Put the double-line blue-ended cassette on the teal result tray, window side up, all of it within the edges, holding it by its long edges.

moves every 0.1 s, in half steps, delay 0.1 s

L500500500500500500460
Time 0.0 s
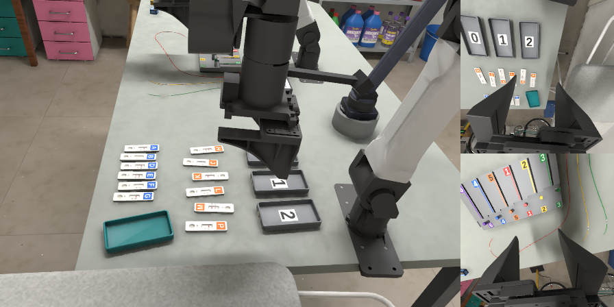C540 R484599501502600500502499400075 L526587351501600500502500400075

L486506506500500500460
L465514516500498500460
L440524527501496498481
L422532533503496499500
L409538540502494501500
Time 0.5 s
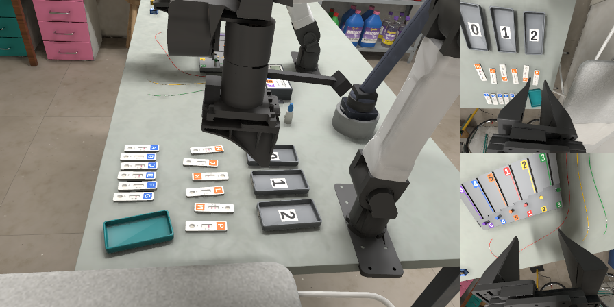C540 R484599501502600500502499400075 L516591355503600501503501400024

L406538543502494501500
L406538543503496499500
L403538539503496499500
L403540539503494499500
L406542539503494499500
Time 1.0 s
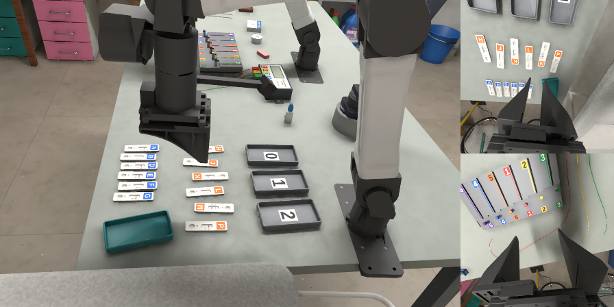C540 R484599501502600500502499400075 L493600365503600503508502400024

L406548541503496499500
L408556542503496499500
L416558539503496499500
L431556531503496499500
L451546523501496498500
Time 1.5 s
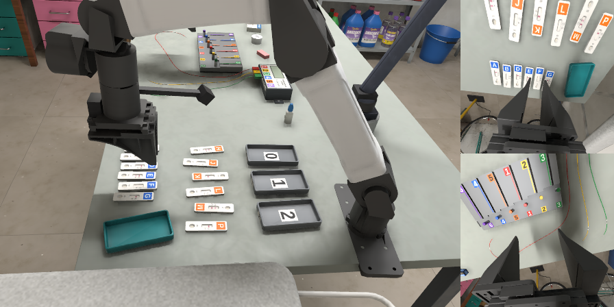C540 R484599501502600500502499400075 L473612374504600504511504401024

L465538516501498498500
L476526513
L488516507
hold
hold
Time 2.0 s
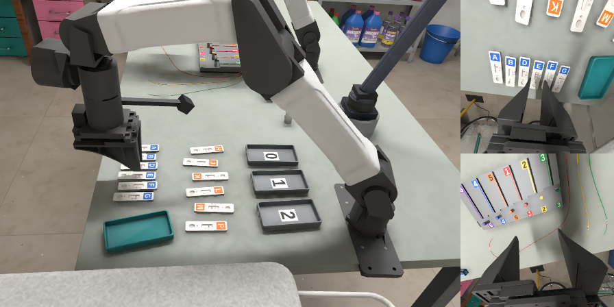C540 R484599501502600500502499400075 L468617376504600504512504401024

L501504503
L501512503
L502520505
L502526505
L500526504
L496526503
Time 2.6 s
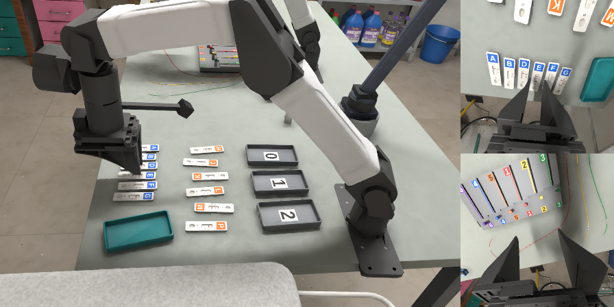C540 R484599501502600500502499400075 L467620376504600504512504401024

L497528501
L498526504
L499522506
hold
hold
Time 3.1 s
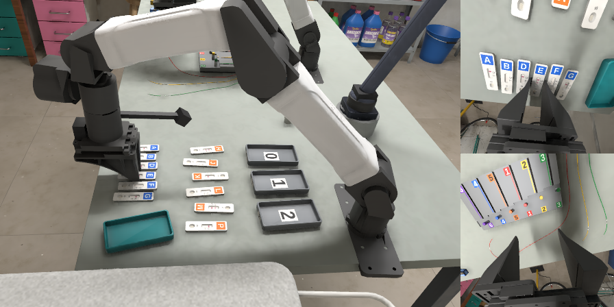C540 R484599501502600500502499400075 L466624376504600504512504401024

L501508503
L501508503
L502508501501500498491
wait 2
L501508503501500498492
hold
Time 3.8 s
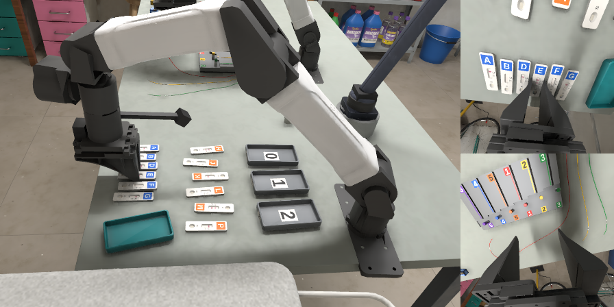C540 R484599501502600500502499400075 L467624376504600504512504401019

hold
L501506503
L501492503
L501478503
L500466500500496500500
L504460493500492500500
L507458477502490501500
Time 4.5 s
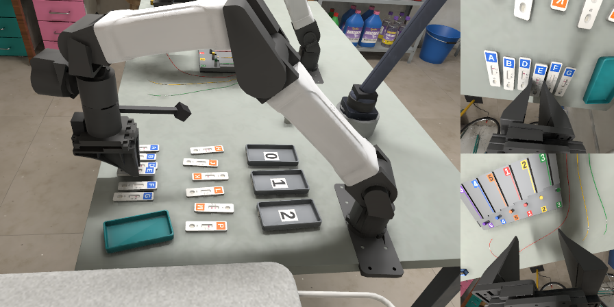C540 R484599501502600500502499400075 L467620375504600504514503401019

L508456451501488503500
L512464421501486503500
L518478404501486503500
L522494404500486500500
L520504418500488500500
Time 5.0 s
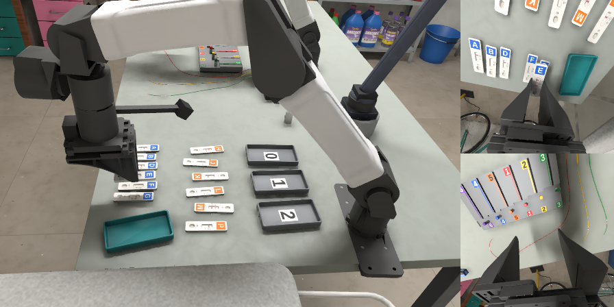C540 R484599501502600500502499400075 L470613359503600505524504403019

L516512435500488500500
L514514444500488500500
L509512458501488503500
L505506471501490503500
L503502484
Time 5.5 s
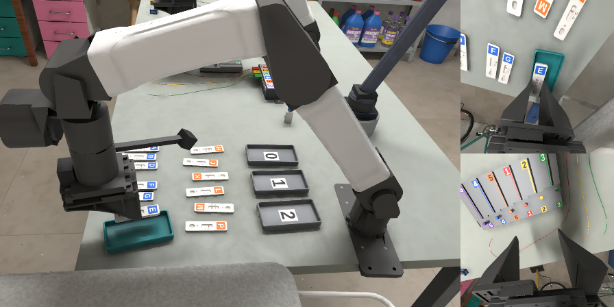C540 R484599501502600500502499400075 L473617345503600505534504406019

hold
hold
hold
L497506496
L497518492
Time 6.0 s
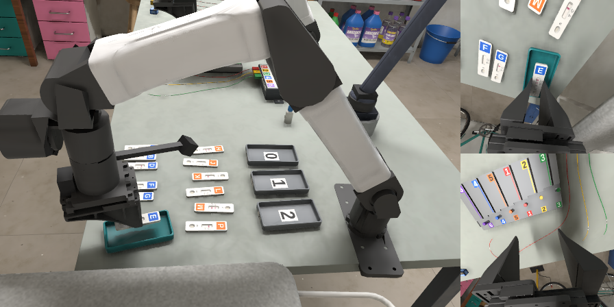C540 R484599502502600500502499400075 L473618344503600505536504407019

L499524493
L499526497
L500524500
L500520500
hold
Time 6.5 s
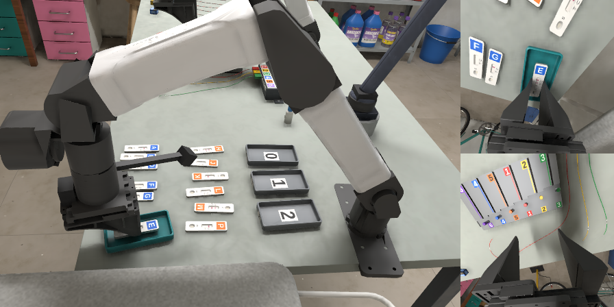C540 R484599501502600500502499400075 L472623343502600505536504407019

hold
hold
L503508499501500498510
L503508499501500498504
hold
hold
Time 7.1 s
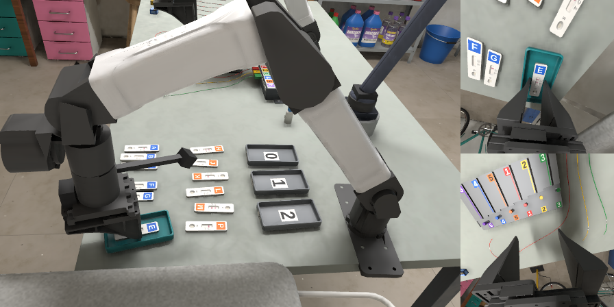C540 R484599501502600500502499400075 L473623343502600505536504407023

L500496500
L502478501
L504458502500500500500
L509442500500500504500
L521428503500500509537
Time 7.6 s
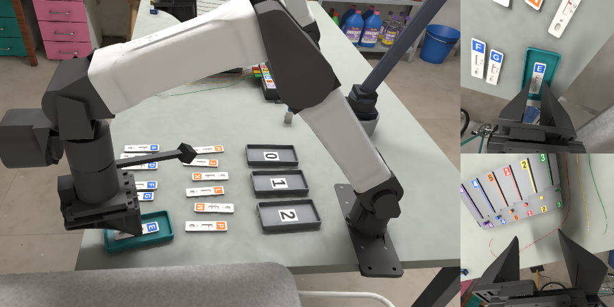C540 R484599501502600500502499400075 L474618343503600505536504407023

L536420509499500511500
L544428506500500509500
L541448507499500506500
L530470503500500504500
L519486502
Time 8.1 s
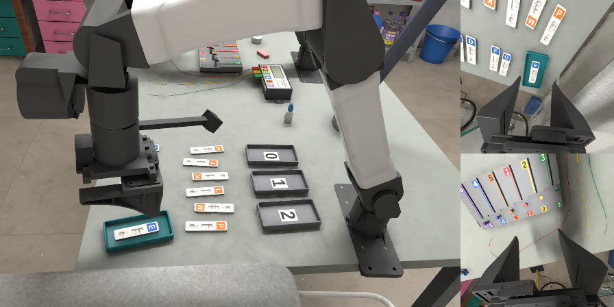C540 R484599501502600500502499400075 L481603344495600504536506407060

L508494502
hold
hold
hold
hold
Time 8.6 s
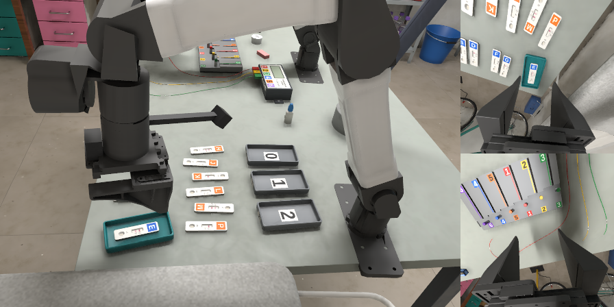C540 R484599501502600500502499400075 L482603344495600504536506407060

hold
hold
hold
hold
hold
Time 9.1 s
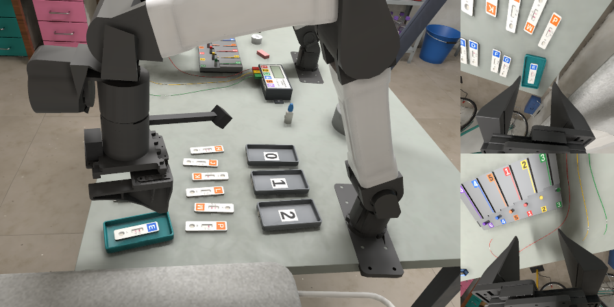C540 R484599501502600500502499400075 L482603344495600504536506407060

done
